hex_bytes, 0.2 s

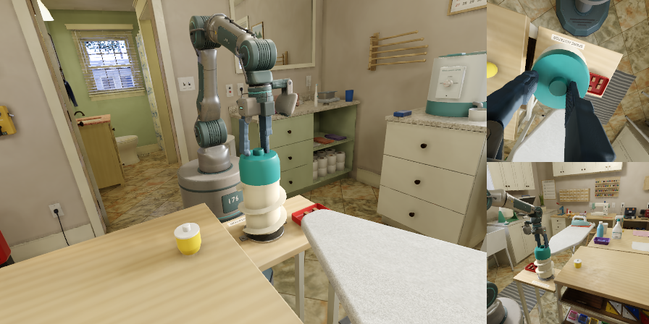R 40 205 668, 0 100 0, 88 0 47, 50. Camera 481, -3 34 94, 100 9 0

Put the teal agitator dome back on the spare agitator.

7FD819768800800800712
